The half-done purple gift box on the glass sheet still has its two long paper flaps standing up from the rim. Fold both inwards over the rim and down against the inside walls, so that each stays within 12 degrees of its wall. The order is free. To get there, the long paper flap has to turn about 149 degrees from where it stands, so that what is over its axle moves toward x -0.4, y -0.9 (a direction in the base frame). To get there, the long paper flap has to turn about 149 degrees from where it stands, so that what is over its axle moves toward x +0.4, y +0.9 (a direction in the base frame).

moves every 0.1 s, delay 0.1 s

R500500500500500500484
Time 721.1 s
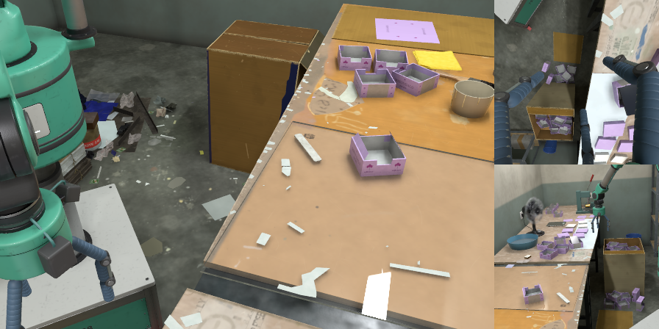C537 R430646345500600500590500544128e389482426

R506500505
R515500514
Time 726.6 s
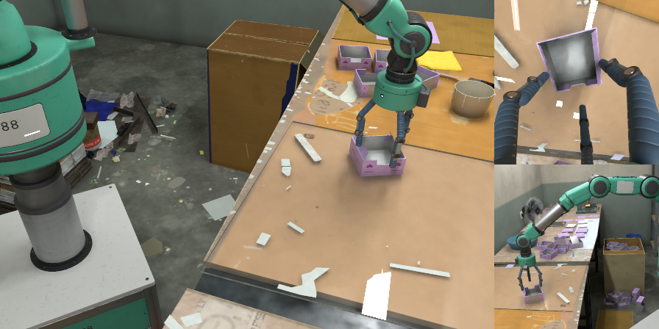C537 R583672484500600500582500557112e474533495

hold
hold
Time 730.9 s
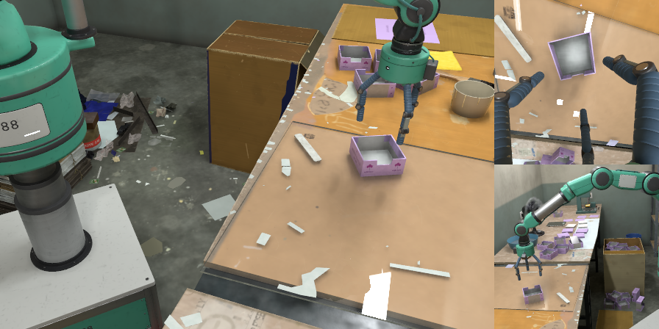C537 R583655484500600500582500557127e470522496

hold
hold
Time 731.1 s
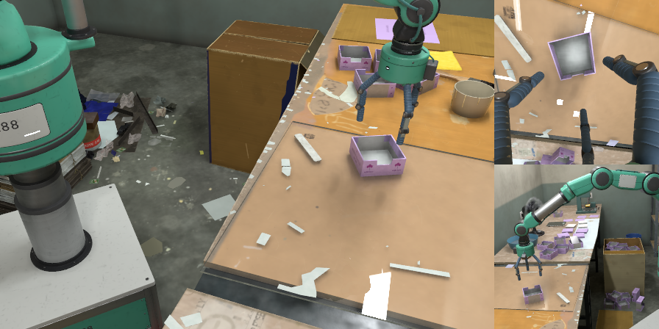C537 R583655484500600500582500557128e470522496

hold
hold
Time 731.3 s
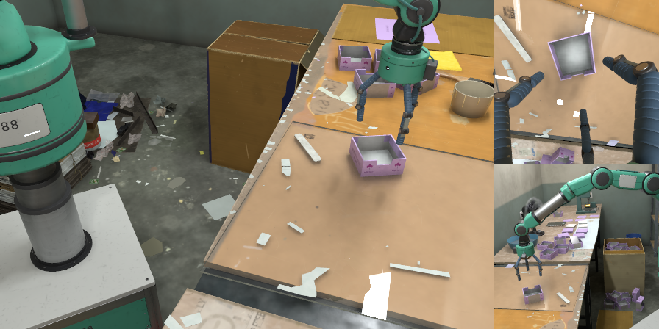C537 R583655484500600500582500557127e470522496

hold
hold
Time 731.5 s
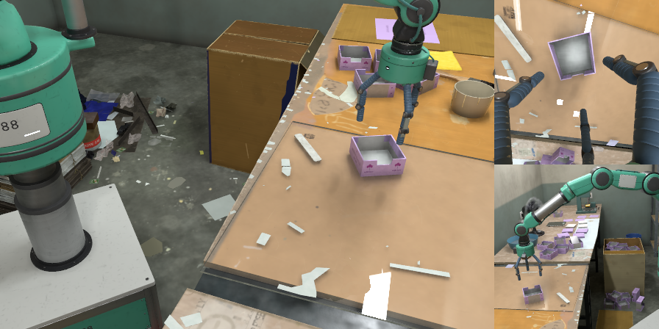C537 R583655484500600500582500557128e470522496

hold
hold
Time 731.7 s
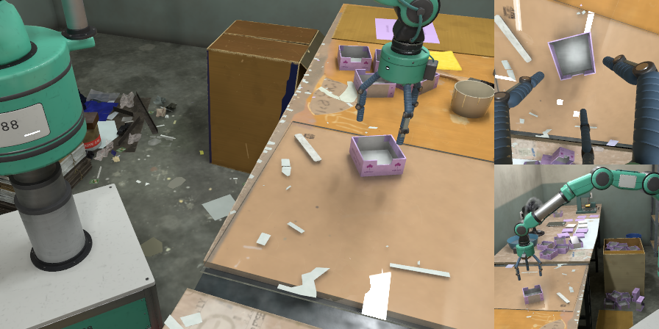C537 R583655484500600500582500557128e470522496

done
